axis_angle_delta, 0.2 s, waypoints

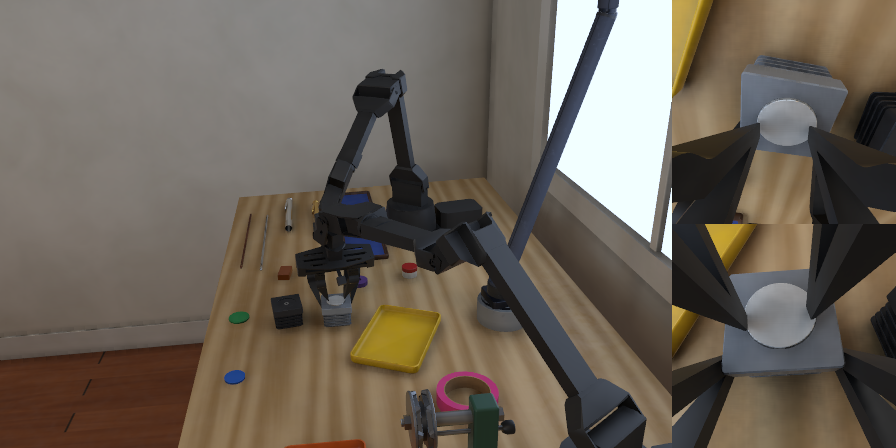R 321 -107 30, 7 61 -79, 99 -11 -1, 59. L 323 -84 62, 0 -30 -95, 100 1 0, 31. Camera 456 1008 689, -12 -91 -40, -99 16 -6

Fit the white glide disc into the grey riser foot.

right position: -0.1 0.0 0.0; rotation: -0.72 0.69 0.07 0.5; gripper: 5.5
left position: 0.0 0.6 0.8; rotation: 0.88 0.43 0.21 0.5; gripper: 5.0
